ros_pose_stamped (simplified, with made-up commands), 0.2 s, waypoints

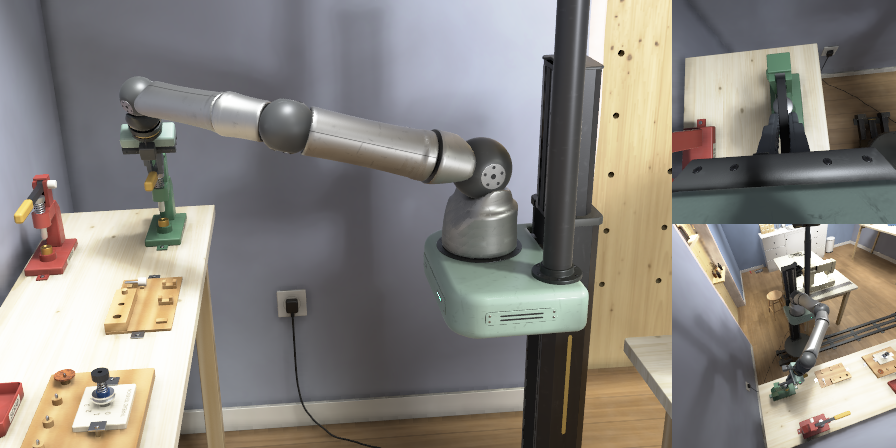R 688 -305 179, 0 -53 -85, -100 2 -2, 12. Base. Camera 434 1587 794, -7 -92 -38, -100 9 -4
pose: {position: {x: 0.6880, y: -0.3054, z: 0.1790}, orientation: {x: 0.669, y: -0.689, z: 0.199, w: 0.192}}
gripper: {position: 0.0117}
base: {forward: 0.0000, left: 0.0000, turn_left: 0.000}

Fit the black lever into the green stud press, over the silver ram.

pose: {position: {x: 0.6881, y: -0.3064, z: 0.1777}, orientation: {x: 0.665, y: -0.685, z: 0.213, w: 0.208}}
gripper: {position: 0.0062}
base: {forward: 0.0000, left: 0.0005, turn_left: 0.000}
